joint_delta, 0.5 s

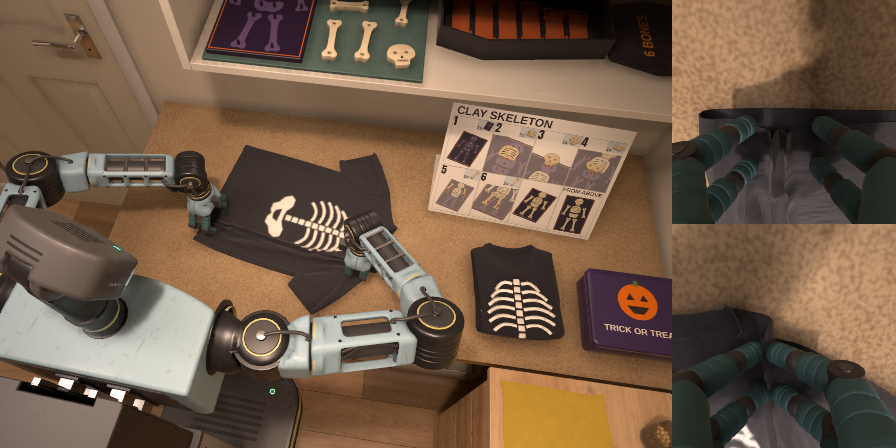R joints 89 79 -114 115 -101 68 47, 385 -349 15, 0 0 -100, -99 15 0, 0, tips 18 -21 129, 19 -5 127, -19 -3 128, -19 -18 130. L joints 78 25 -98 94 -102 78 62, 449 57 23, -1 0 -100, 99 -15 -1, 41, tips 19 29 131, 19 -28 131, -19 -29 131, -19 29 131. Torso joints 682. Base. Camera -107 -388 1164, 47 9 -88, 19 -98 0

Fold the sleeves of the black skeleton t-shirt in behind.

R498495498494501498500500t500525488i500470473m500465468r500540474 L489493494486492489497501t500500500i500500500m500500500r500500500
